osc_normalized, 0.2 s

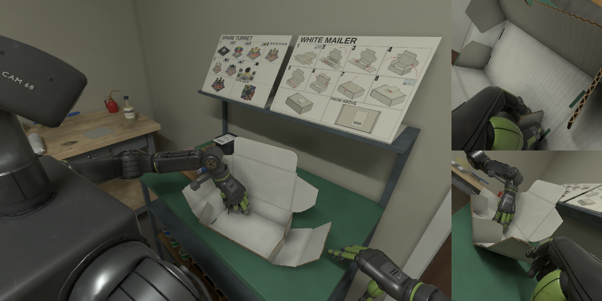R 449 -418 957, 24 49 -84, 39 74 55, 91, tips 17 -21 119, 21 100 126, 4 69 127, -12 70 122, -27 58 108. L 531 -10 914, 34 30 -89, 6 94 34, 20, tips 28 -47 120, 23 -59 122, 3 -104 125, -12 -107 122, -26 -83 109. Base. Camera -4 -370 1501, 72 50 -48, 57 -82 -1

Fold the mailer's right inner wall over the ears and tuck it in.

[-0.002, 0.114, -0.070, 0.000, 0.000, 0.000, -0.95, 0.000, 0.000, 0.000, 0.000, 0.000, 0.000, -0.001, -0.012, -0.002, 0.000, 0.000, 0.000, 0.016, -0.038, -0.018, 0.001, 0.002, -0.001, 0.000, 0.000, 0.000, 0.90, 0.000, 0.000, 0.000, 0.000, 0.000, 0.000, 0.000, 0.000, 0.000, 0.000, 0.000, 0.000, 0.000, 0.000, 0.000, 0.000, 0.000, 0.000]
